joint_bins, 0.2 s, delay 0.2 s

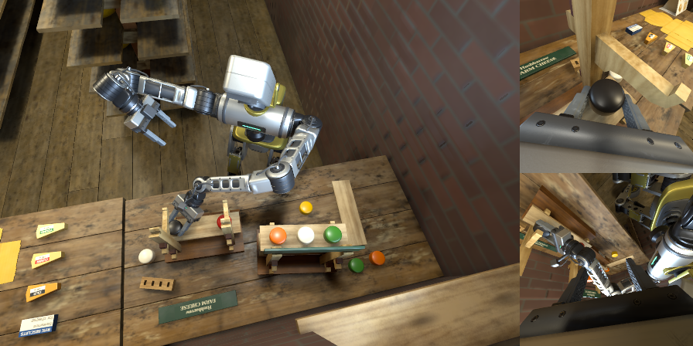R joints 147 72 -100 103 -32 100 140, 299 -244 395, 2 60 -80, -100 0 -3, 69. L joints 107 -8 -114 82 50 -50 89, 547 -171 142, 74 -35 -57, -44 -90 -3, 57. Torso joints 352. Base. Camera 693 168 1119, -43 -9 -90, -28 96 4

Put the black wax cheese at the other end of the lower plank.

128 128 128 128 128 128 128 160 126 128 127 128 126 128 130 118 128 128 128 128
